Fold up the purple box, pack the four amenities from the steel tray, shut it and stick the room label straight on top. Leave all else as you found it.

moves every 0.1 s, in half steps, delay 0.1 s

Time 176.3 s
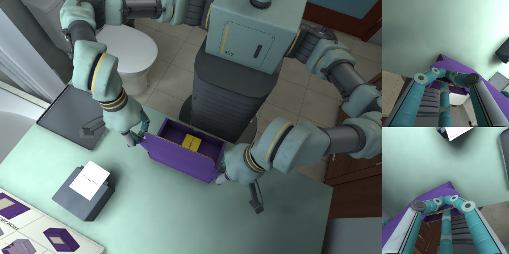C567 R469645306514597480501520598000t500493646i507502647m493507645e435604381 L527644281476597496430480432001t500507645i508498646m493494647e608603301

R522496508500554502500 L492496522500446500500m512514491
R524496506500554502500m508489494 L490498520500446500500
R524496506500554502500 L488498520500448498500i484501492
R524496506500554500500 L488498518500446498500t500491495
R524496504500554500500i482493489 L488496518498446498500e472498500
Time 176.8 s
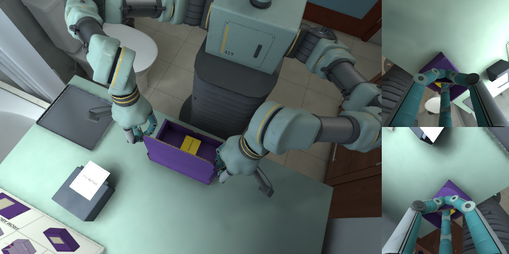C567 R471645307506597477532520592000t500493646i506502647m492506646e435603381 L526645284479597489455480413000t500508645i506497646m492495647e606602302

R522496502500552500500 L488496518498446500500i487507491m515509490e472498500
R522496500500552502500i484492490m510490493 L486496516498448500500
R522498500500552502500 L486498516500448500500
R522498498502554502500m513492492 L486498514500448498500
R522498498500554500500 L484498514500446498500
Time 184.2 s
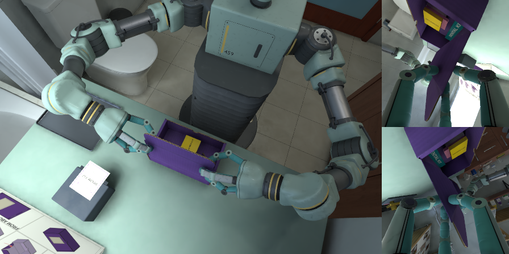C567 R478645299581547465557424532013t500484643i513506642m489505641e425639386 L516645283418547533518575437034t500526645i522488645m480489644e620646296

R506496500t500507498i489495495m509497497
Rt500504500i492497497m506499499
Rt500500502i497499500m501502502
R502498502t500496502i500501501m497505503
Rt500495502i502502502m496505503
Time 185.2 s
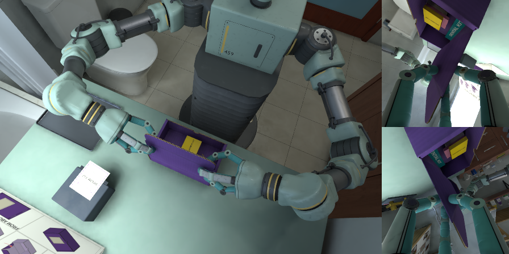C567 R478645299581547465557424532020t500481646i516508645m485508645e425639386 L516644283418547533518575437034t500527645i522488645m480489645e620646296

R510494498t500502499i497499499m503499499 L494498502t500498500i496501499m503501499
R510494498t500505498i493497497m506497497 L492498502t500497499i495502498m504502498
R510496496t500508496i488495494m510495494 L492498504t500497499i495502498m504502498
R510496496t500510495i485494492m513494493 L492498504t500493499i491504498m507504498
R510498496 L492498504t500494499i491504498m508504498
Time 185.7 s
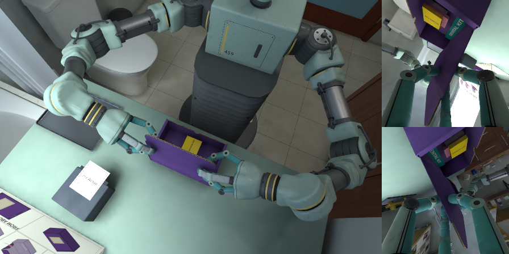C567 R479645298581547465557424532007t500488643i511505643m491504642e425639385 L514644283418547533518575437026t500522644i519490643m483491643e618646295

R508496498t500506498i488495494m508498497 Lt500493498i490505497m509504497
Ri487495494 L496498504t500493498i490505496m509504497
R506498500t500506498i486494493m508499497 Lt500493498i490505496m509504497
Rt500507497i485494492m509498496 Lt500493498i490505496m509504497
R504498502t500508496m511496494 Lt500493498i490505495m509503496
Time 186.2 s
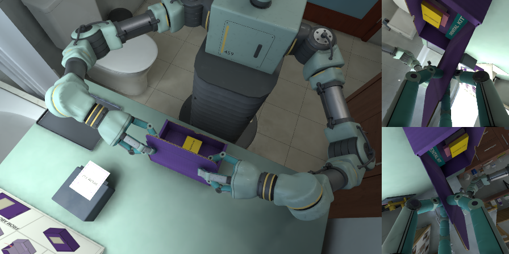C567 R480645297581547465557425532004t500490643i511505643m493502642e426639384 L513645283418547533518575437008t500514642i512495642m491497641e618646295

Rt500509496i485493491m512495493 Lt500492497i488506494m510504495
Ri484493491m511496494 Lm510503495
hold
L500496502
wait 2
Lt500493497i486506493m510502495
R504496502498500500500 L500498504500500502500
R508498512488500504500 L504500514492504508500
R512500524474500510500 L510502524482508518500t500493497
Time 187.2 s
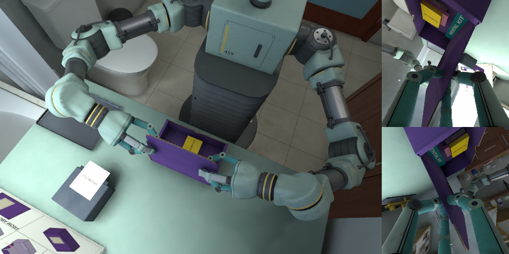C567 R480645297581547465557425532003t500490643i511505644m493501642e425639385 L513644283418547533518575437005t500511643i512495642m493499641e618646295

R516500534464500515500 L512504534474512524500
R519502538460500517500 L515504538470514526500i486507493
R521504538460500517500 L515506538470516526500
R519508536460500517500 L515510536470518526500
R519512536460500517500 L512514534468520526500
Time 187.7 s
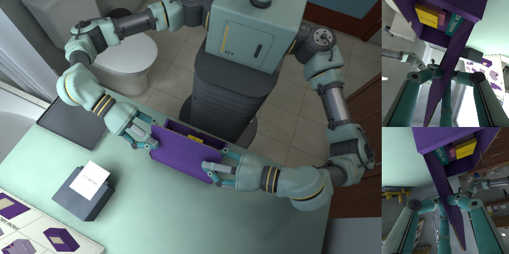C567 R482645303577545455564440548003t500491643i510505643m493501642e421643395 L516645289414540533501565424005t500511643i511494643m492499641e624653297

R518514534460500517500 L512516532468520524500m511502495
R518518534460500517500i486492492m512497493 L510518532466520522500
R516520534460500517500 L510520532468520522500
R516524532460500517500 L510522530466520520500i487510491m511501494
R516526530460500517500 L508526528466522520500
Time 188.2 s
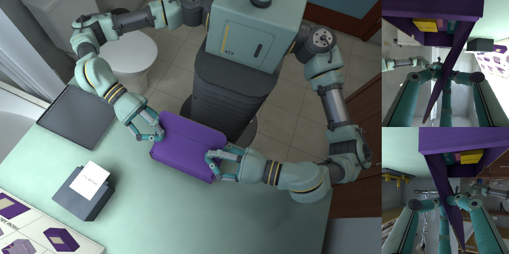C567 R485648309572540443570462561003t500491643i510505643m493501642e418647405 L518648295413533536482546413004t500510642i511493643m493500641e627660299

R514528528460500517500 L508526526464522519500
R514530526460500517500 L506528524464522517500m510502495
R512530524460500517500t500507496i486490491m512497493 L506528524462522517500
R512532522460500515500 L506528524464522515500
R510524518470500512500 L504522520472518510500i485511490m510501495
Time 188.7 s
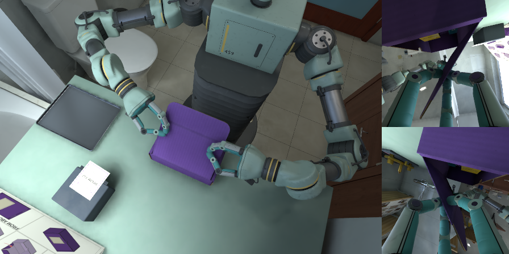C567 R487652314568531434572487568002t500491643i510505644m493501642e417652415 L520652299414532540465522409004t500510642i512493644m493500641e629664301

hold
hold
Lt500495498m510500496
L498502504500502500500
Li485512489m510499496
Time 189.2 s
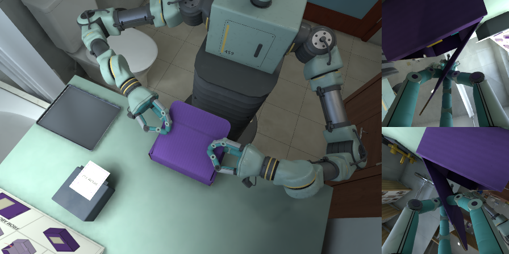C567 R488654316567527430573497569002t500491643i511505644m493501642e417653418 L521654301416533542459511409005t500510642i512493644m493500641e629665301

Lt500494497
Rt500506497i488492493m510498495 Lt500492496i483514487m512500494
R500502500t500502499i495497498m504499498 Lt500485490i474519477m521505485
R496502502t500499500i501500500m499500500 Lt500484489i473519476m522505484
R492502504t500498500i502501500m498501500 Lt500482489i471520475m524506484
R490502506t500500499i500500499m500500499 Li471516477m523509482
R488502508500500500500t500499500i500500499m500501500 Li471516478
R488502508t500497500i501500499m498502500
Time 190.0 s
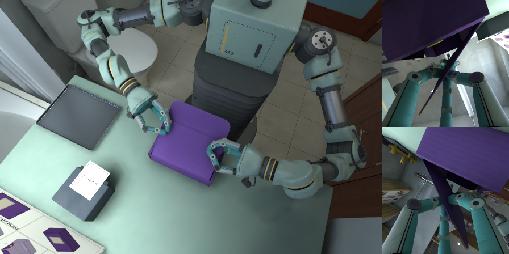C567 R486655316567527431573497569008t500488643i514508644m491502642e417654419 L520654301416533542459511410003t500509642i512493644m494501641e628665301

R486502508t500489502i507503501m490508503
R486502508t500490502m490509503 Li471517477
R488500508t500484502i511506501m485513503
R490500508t500493501i509505501m492506502
R490498508t500493501i512508501m493504501
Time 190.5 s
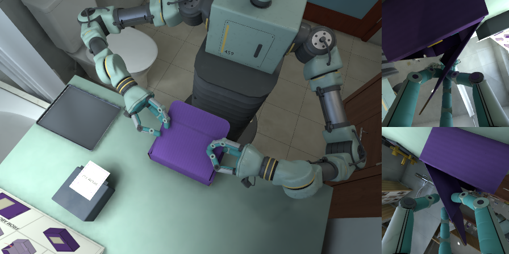C567 R484656317567527431573497569040t500472646i525513646m476514646e417654422 L520654301416533542459511410003t500509642i512493644m494501641e629665301

R486498510t500496501i510507501m496502501
R458498521t500488500i510507500m489506500
R428496531500498502500t500481500i513508500m483510500
R422470531506486512500t500476500i517510500m478513500
R436436525514470524500t500474500i521512500m476514500
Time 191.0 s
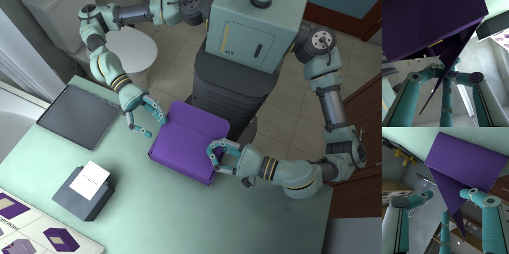C567 R475656321567529432572498569080t500452647i543525647m460523647e417652428 L520654301415533542459511410003t500509642i512493644m494501641e628665301

R470412508523452538500t500476500i523513500m476514500
R498406492529442548500t500482500i517510500m482511500
R530416476533436554500t500489500m489506499
R557430461537432557500t500492499
R579448453539430561500
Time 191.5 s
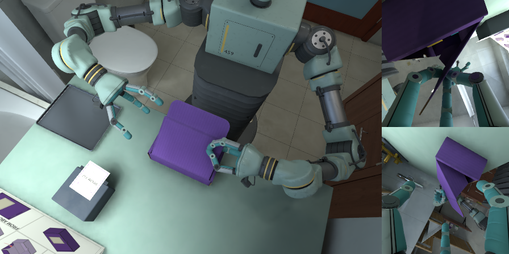C567 R472642321574554460547501588135t500425647i566538647m434538647e418639402 L520654301416533543459511410003t500509642i512493644m494501641e628665301

R593464449539428563500t500499500
R599480451539428563500
R601492453539426563500
R601506455537428563500
R601516457537428563500
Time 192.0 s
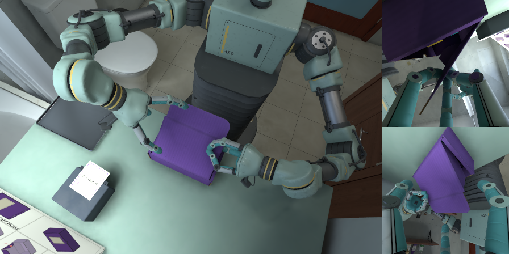C567 R489639312552585511502486599138t500423647i566539647m433538646e443611366 L520654301416532543459511410003t500509642i512493644m494501641e628665301

R601528461533434556500
R603540461527446548500
R584540469518462534500
R554528481
hold
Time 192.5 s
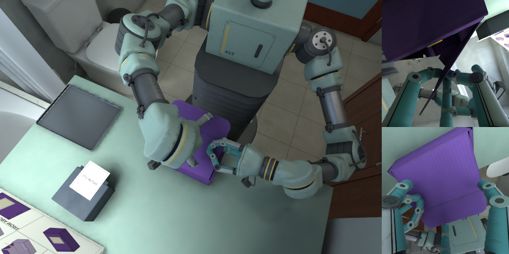C567 R507646305510590542473462588138t500423647i566539647m433538646e480600347 L521654301416532543459511410003t500509642i512493644m494501641e628665301

R506504502500496502500
hold
hold
hold
hold
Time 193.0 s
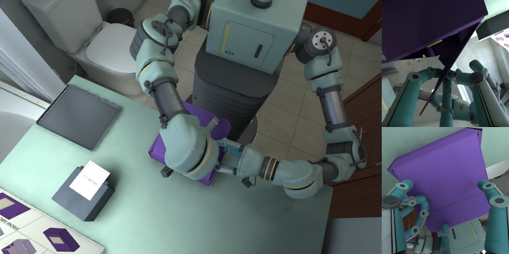C567 R508646304508590543472461588138t500423647i566539647m433538646e482600347 L521654301416532543459511410003t500509642i512493644m494501641e629665301

hold
hold
R498498506
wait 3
R500506508502500496500
R502518514508502492500
R504526520510502490500
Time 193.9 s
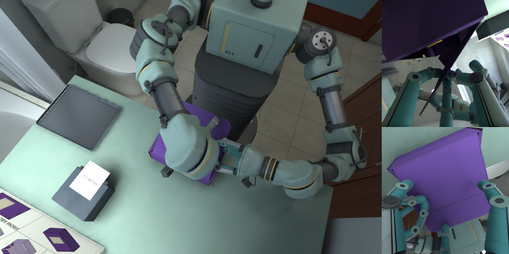C567 R508647305509590543472461588138t500423647i566539647m433538646e481600347 L521654301416532543459511410003t500509642i512493644m494501641e629665301

R504530522510504490500
R506528522502500500500
R506522520488496512500m501500501 L498498500502500498500
R506520516474494524500
R506518510466492532500t500501500m502500501 L500492500504500498500
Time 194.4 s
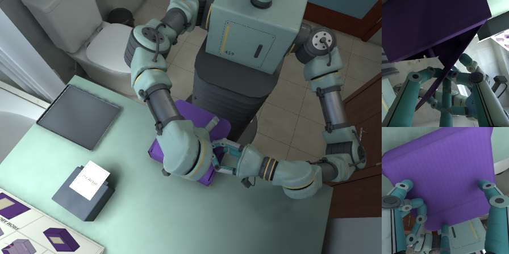C567 R509652307510589545472460587138t500423647i566539647m432538646e476603347 L520655301416533543458512410003t500509642i513494645m495500641e628665301

R506520504464492535500t500506501i494496502m508497502
R504522498468492532500t500516503i480488504m523488504 L498488498504498498500
R504522496474494526500t500528503i465479502m539479503 L500486498i469516475
R502520496480494522500t500534501i459477497m547473499 L500486498504500498500
R500520496486496518500t500532499i469482494m540475495 L500488498
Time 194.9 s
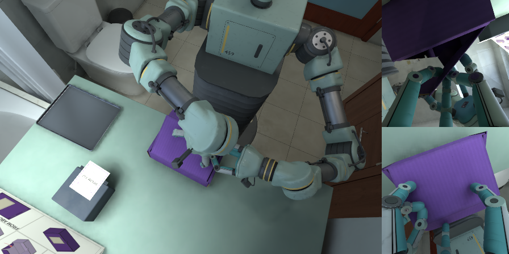C567 R510654306490597524475475593092t500439649i539521650m453530650e474601349 L520655301416533544459515410003t500508642i514495645m495500640e628665301

R500522498490496514500t500525497i476488491m532479491 L500486498504500498500
R500522498494496512500t500517497i487495494m522484493 L500488498
R500524498496496510500t500505498i499503498m509492496
R500522498t500491499i520515502m487505499
R498522496500498506500t500489500i521515503m486505500
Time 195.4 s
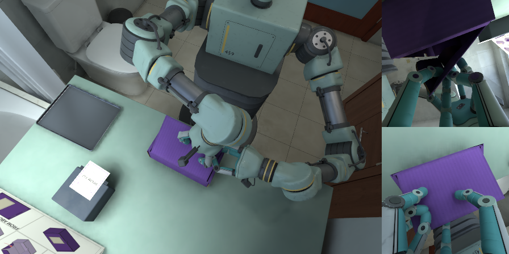C567 R510656305481597516475480595069t500453646i532516645m463525647e475600349 L520655301416533544459517410003t500509642i514495645m495500640e628665301

R498520494500498504500t500495500i516513501m491501500
R498516494t500496500i509508499m497497500
R500514494502496502500t500497500i506505499m496498500 Lt500488493i475512483m516506489
R500514494t500498501i501500500m498496500 Lt500490494i478511485m514504491
R500512492502496500500i498498500m500494500
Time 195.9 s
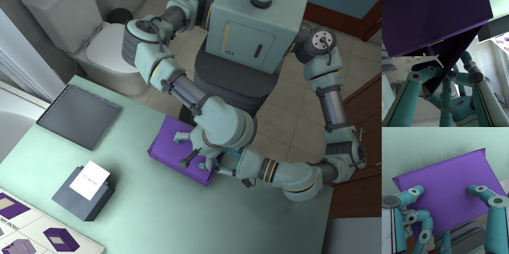C567 R510658303480597515474480595102t500443646i551530646m449532646e476602348 L520654300416532544459517410003t500509642i513495645m495501640e628664301

R500510494502496500500t500507500i492495500m507492500
R500510494t500518499i480488499m521485499
R500510494502496502500t500528496i468482493m535477494 Lt500488493i476511484m515505490
R500510496t500533494i466481490m539475490
R500510496504496500500i472486491 Li476512483m516506489
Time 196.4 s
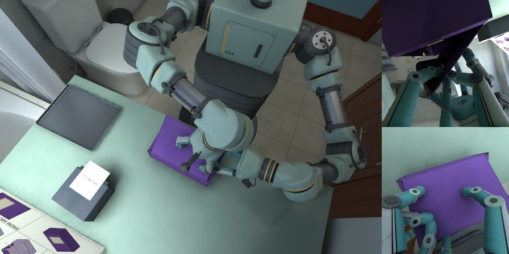C567 R510658301480597513472481594080t500451646i534516645m452533646e477602347 L520654300416532544459517410003t500509643i513495645m495501641e628664301

R498512498t500524495i484495496m535474492 Lt500485491i473513480m519507487
Rt500513498i500505502m526478496 Lt500482488i470515476m521508483
Rt500506500i508510505m520481498 Lm522509482
Rt500502500i512511505m515483499
Rt500499501i515513506m512485500
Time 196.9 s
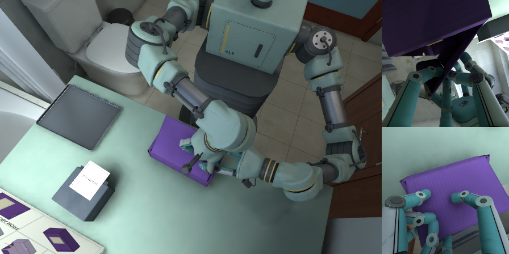C567 R511658300480597512471482594070t500459645i526511643m452535646e478602347 L520654300416532544460516410003t500509643i513495645m495501640e628664301

Rt500498501i512510503m510487500
Rt500497501i509507501m509488500
Rt500496501i506504500m508489500
Rt500495501i505503500m506490500
R498514502502498500500i504503500 L500500506496502502500
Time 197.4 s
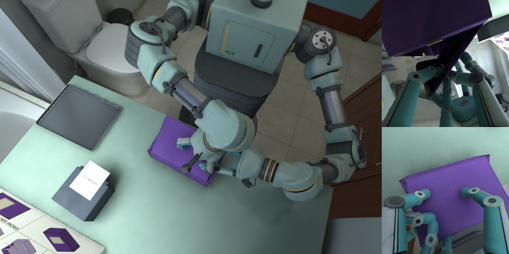C567 R511658300480597512471482594082t500458645i540522646m451535646e477602347 L520654300416532544460516410003t500509643i513495645m495501640e628664301

R498516504500500500500t500495501m507492500 L502506510488502504500
R500518506496500502500t500495501 L502510512482502506500
R500518508494500502500t500494502 L502512514480500506500
R500518510492500504500t500492502i502501501m506492501 L502512514482500506500
R500518510492500502500t500493502m507492501 L502512514484500506500
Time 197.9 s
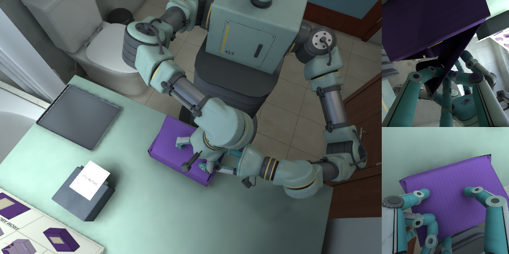C567 R511659301480598508471486595086t500456645i542524646m450535646e474603348 L521655301415533541459507409003t500509643i513495645m494501640e630666302

R500518510494500502500t500489501i503502500m506492500 L502512512486502506500
R500516510494502502500t500490501m507491500 L502512512486502506500
R500514510496500502500t500490501i502501500m508489500 L500510512488502504500
Rt500494501m508488500 L500508510
Rt500500501i497499500m504492500
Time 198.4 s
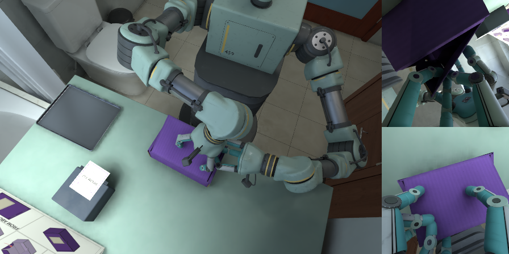C567 R511661302479598502472492596096t500444647i546525646m450533646e471604349 L521657302413533538459497409003t500509643i512495645m494501640e632667303

Rt500510500i488494499m510490500
Rt500518498i479489497m519486499
Rt500525496i472485494m528481496
Rt500521497i477489495m525482497 L498500506500500498500m522509483
R498506506500500496500t500511499i489498499m518486499 L498502506498500498500t500486491i474513480m518507487
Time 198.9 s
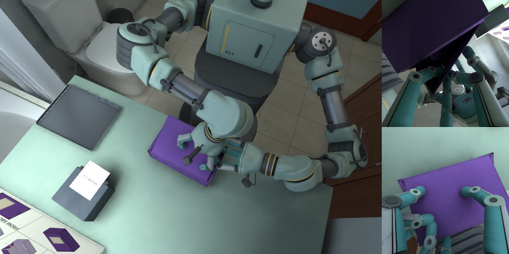C567 R511661302478598500471493596079t500453646i533513644m451533647e471604349 L521657302413533538459495409003t500509643i512495645m494501640e632667303

R498506508496496492500t500504501i499505502m512489500 L498506508494500500500t500500498i490504492m502498498
R498506510496496488500t500501500i503508502m509491500 Lt500516503i508493500m485488505
R498506508498496490500t500499500i505509502m506493500 L498506508t500520504i513490502m479485506
Rt500497500i507510502m504495500 L502500502t500519504i515488503m480485506
Rt500496501i506510503m502496500 L508498498498500500500t500509502i513490502m489492503
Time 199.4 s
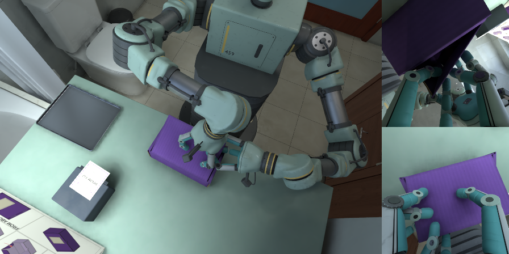C567 R511661303482598497469497595080t500453646i535514644m450531647e468605350 L521658303413533537459493409032t500526646i521490645m480490645e632668303

Rt500496501i506510503 L528496490t500502501i509492501m497496501
Ri505509502m502496500 L554496479m500499500
R496500504500496490500t500498500 L574498469500498500500t500499500i507496501
R496494510500484478500t500498500i509510501m507493500 L582500467500492502500
R494488514504474468500t500498500i508510501m508492500 L580498469500482506500i501501500
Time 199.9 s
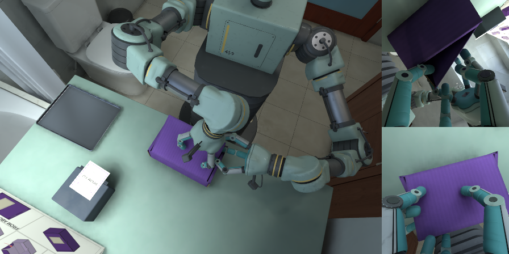C567 R511661303484599497467498594091t500448647i543519646m448532646e466606351 L529658300413534536459492409048t500530647i530481647m474485646e640667306

R492488514504478472500i506510501m509491500e454532515 L556496481500480506500i496504500
Ri502508501m508494500 Li495504500
Ri500507500
R498500504i498505500 L502498500500498502500
Ri497503500
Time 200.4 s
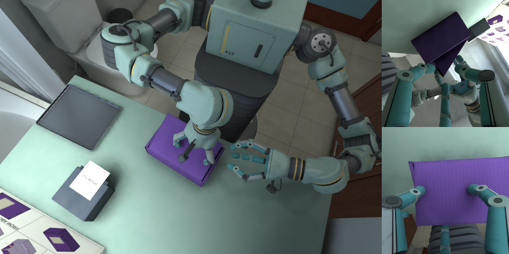C567 R511659304497600497457501590092t500447647i551530647m456524646e461609353 L538658296409531528468491406045t500530647i527484647m474485646e648668310

R500500504500500498500i496501500m502499500 L500498502
Ri495500500
R498500504i494499500m501500500
Ri493499500
R500498502500500500500i492498500
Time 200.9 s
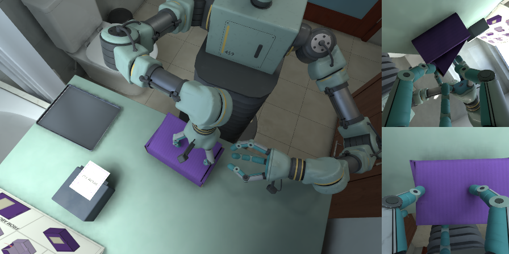C567 R511659304498600497456502590092t500447647i550530646m456525646e460610353 L538658296409530528468491406045t500530647i527484647m474485646e648668310

Ri491498501m500501500
Ri491497501
R500498504i492497501
Ri493497500m500501500
Ri493497500
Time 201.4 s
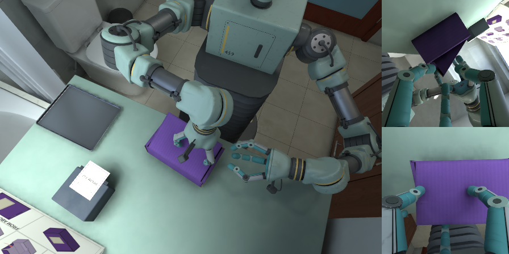C567 R511659304497600497456501590090t500447647i545528647m455526647e461609353 L538658296409530528468491406045t500530647i527484647m474485646e649668310

R498500506500498496500i494497500 L506498500500494502500
R496498510504490486500i495497500m499500500 L522498496498482506500
R494498514510482478500 L536494493496470510500
R494494514520476470500 L538480501494462512500
R494492512530476468500i496498500 L536466511494460514500
R494494506540484467500i497499500 L530454518494460514500
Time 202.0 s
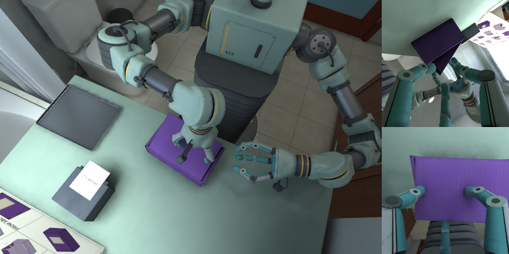C567 R511659306507600503448501586088t500447647i544525646m454526647e458611354 L543657294404526513483488402045t500530647i527484647m474485646e658668316

R496500502538492473500i498500500 L524454520494464514500
R498508504520498486500 L516466516
R500514508498500496500i501501501
R502518514482500504500i502501501 L500492506500496504500
R502520514476500508500i503501501 L498496506
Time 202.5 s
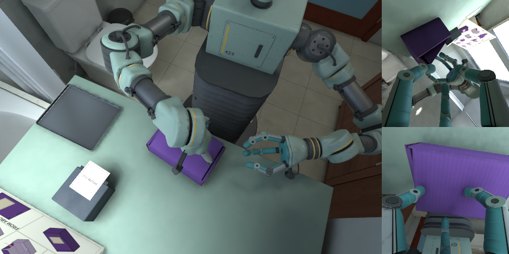C567 R511659307518597519444495582087t500447647i542525646m454526647e458614353 L547651296402520495502485401045t500530647i527484647m474485646e666665321

R502522514474500510500i504502501
R502522512472500510500i505502501
R502522512472500510500i506503500
R502520510474500508500i506503500
Ri506503500
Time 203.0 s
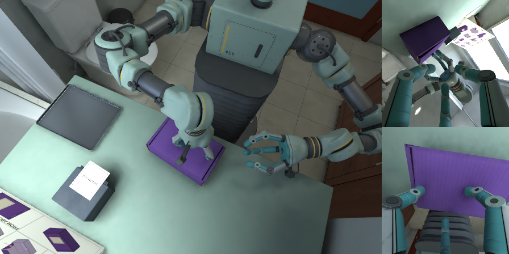C567 R512664309510599500443506582089t500447647i544526647m454526647e454616355 L547650296402519494503486401045t500530647i527484647m474485646e666665321

Ri506503500
hold
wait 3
Ri505502500
L496496502
hold
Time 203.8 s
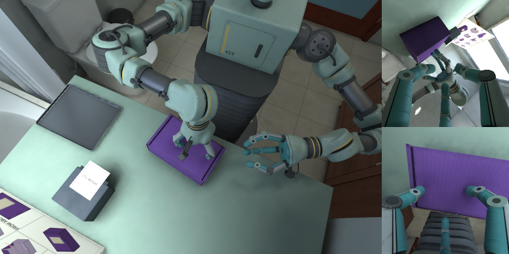C567 R512665309509600496444508582090t500447647i546527646m454526647e453616356 L547650296402519494503486401045t500530647i527484647m474485646e666665321

L496496504
L496496504
hold
hold
hold
R496472502 L532476506500500498500
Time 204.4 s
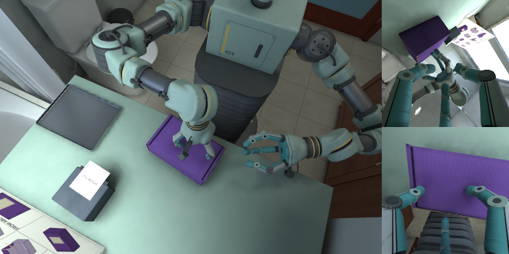C567 R512665309509600496444508582091t500447647i547527646m454526647e453616356 L546650296402519494503486401045t500530647i527484647m474485646e665665321

R490446502498506500500t500504500i498499500m504498500 L564456509502498492500
R460436499490530494500t500512500i490494500m511494500 L590444511508496470500
R424446497484558488500i490494500 L594446515513492446500
R392462496476580482500t500512500i489494500m511494500 L592456515519488428500
R374472494474592478500t500512500i489494500m510494500e407540579 L588468513521486418500
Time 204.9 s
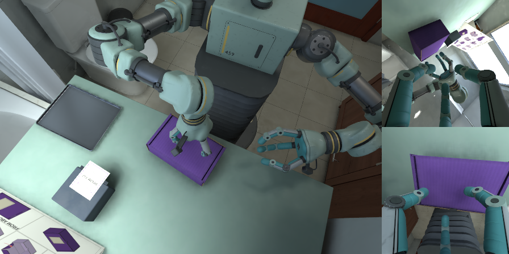C567 R506656308511599489458514590071t500457647i540523647m463521647e446614362 L559643298407535494503489401045t500530647i527484647m474485646e673651324

R370474492472596478500t500512500i489494500m510494500e415544579 L590476509523484416500
R372474492472596478500t500506500i490494500m504498500 L594484511523484414500
R374474490472596480500t500504500i495498500m504498500 L596488511525484414500
R374474492472596480500t500501500i499499500m501500500 L594490511523484412500
R374474492472598480500t500506498i496498498m506497498 L590490511525484412500
